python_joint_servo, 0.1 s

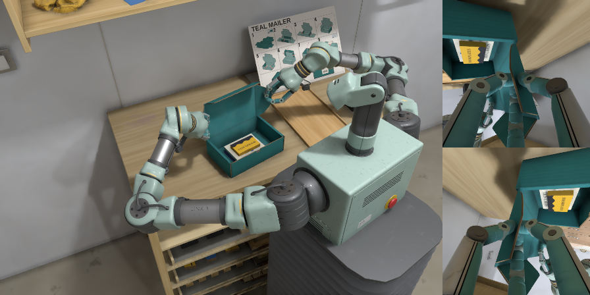R joints 79 54 -64 119 -116 75 92, 521 -134 162, 41 58 -70, -70 70 16, 0, tips 0 -9 146, 7 3 145, -4 4 146. L joints 73 52 -55 115 -116 81 82, 528 145 161, 39 -60 -70, 73 66 -16, 0, tips 0 10 146, 6 -3 145, -4 -3 145. Torso joints 308. Base. Camera -399 680 1061, 61 -40 -68, -58 -81 -5
right.servo_j([1.382, 0.934, -1.113, 2.069, -2.023, 1.306, 1.611])
right.gripper.move(0.000)
right.move_thumb(0.000, -0.009, 0.146)
right.move_index(0.007, 0.003, 0.145)
right.move_middle(-0.004, 0.004, 0.146)
left.servo_j([1.274, 0.911, -0.959, 2.007, -2.018, 1.410, 1.435])
left.gripper.move(0.000)
left.move_thumb(0.000, 0.010, 0.146)
left.move_index(0.006, -0.003, 0.145)
left.move_middle(-0.004, -0.003, 0.145)
torso.move(0.308)
base.move(0.000, 0.000, 0.000)

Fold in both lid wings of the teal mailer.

right.servo_j([1.436, 0.871, -1.165, 2.183, -2.291, 1.445, 1.977])
right.gripper.move(0.014)
right.move_thumb(0.000, 0.012, 0.134)
right.move_index(-0.014, -0.008, 0.130)
right.move_middle(0.015, -0.010, 0.128)
left.servo_j([1.320, 0.867, -1.008, 2.134, -2.269, 1.510, 1.799])
left.gripper.move(0.013)
left.move_thumb(0.000, -0.009, 0.135)
left.move_index(-0.014, 0.008, 0.130)
left.move_middle(0.016, 0.009, 0.129)
